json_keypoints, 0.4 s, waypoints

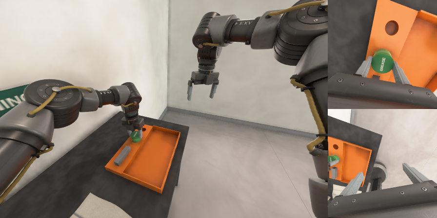R 584 -293 302, 0 0 -100, 0 -100 0, 110. L 622 57 66, 0 0 -100, -47 -88 0, 56. Base. Camera 138 -18 543, 83 -16 -54, -20 -98 0
{"right": {"points": [584.4, -293.1, 421.9, 584.4, -228.1, 301.9, 584.4, -358.1, 301.9]}, "left": {"points": [622.0, 56.6, 185.9, 604.3, 23.3, 65.8, 639.8, 90.2, 65.9]}, "base": [0.0, 0.0, 0.000]}

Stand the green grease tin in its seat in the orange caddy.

{"right": {"points": [583.8, -293.1, 421.7, 583.8, -228.1, 301.7, 583.8, -358.1, 301.7]}, "left": {"points": [621.5, 56.7, 167.9, 598.1, 12.7, 47.9, 644.9, 100.9, 48.0]}, "base": [0.1, 0.0, -0.001]}
